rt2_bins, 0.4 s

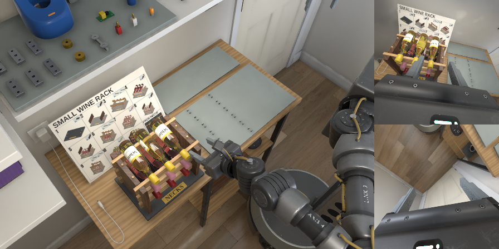R 430 -420 291, 0 0 -100, 68 74 0, 110. L 390 509 355, 85 -15 -50, -18 -98 0, 60. Base. Camera 135 903 1216, 34 -42 -84, -78 -62 0

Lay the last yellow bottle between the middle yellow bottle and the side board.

0 128 128 128 128 128 128 0 126 128 132 128 128 128 116 128 128 128
